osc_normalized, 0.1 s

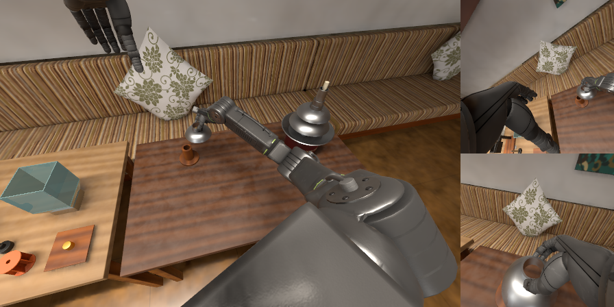R 654 -264 227, 27 46 -85, 86 -50 0, 39, tips 12 13 104, 20 64 105, 5 65 105, -9 35 47, -19 35 43. L 470 -93 603, 0 0 -100, -100 0 0, 81, tips 13 10 103, 18 -89 104, 3 -90 105, -11 -90 102, -24 -88 86. Camera 117 -46 728, 52 -37 -77, -58 -81 0

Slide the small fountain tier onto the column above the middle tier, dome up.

[-0.028, -0.133, 0.067, -0.009, 0.006, -0.047, 0.40, 0.000, 0.000, 0.000, 0.000, 0.000, 0.000, 0.000, 0.000, 0.000, 0.000, 0.000, 0.000, 0.000, 0.000, 0.000, 0.000, 0.000, 0.000, 0.000, 0.000, 0.000, -1.00, 0.000, 0.000, 0.000, 0.000, 0.000, 0.000, 0.000, 0.000, 0.000, 0.000, 0.000, 0.000, 0.000, 0.000, 0.000]
